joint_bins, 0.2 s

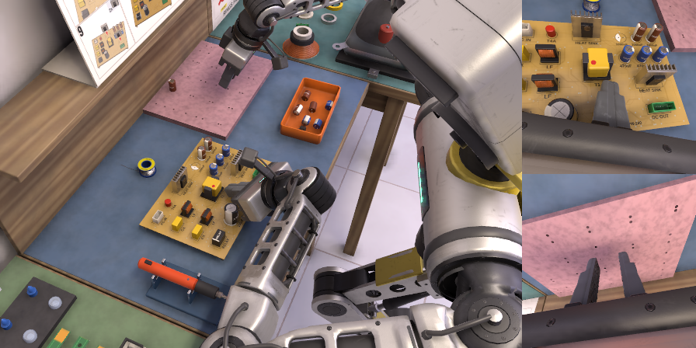R joints 120 73 -119 111 -99 74 53, 461 -372 822, 35 -10 -93, 26 96 0, 26. L joints 75 14 -91 122 25 -82 79, 402 -91 789, 67 -40 -63, -52 -86 0, 0. Torso joints 228. Base. Camera 292 487 1535, 7 -64 -76, -99 -14 3

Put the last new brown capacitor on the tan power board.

118 106 125 105 112 101 136 61 128 128 128 128 128 128 128 0 128 128 128 128
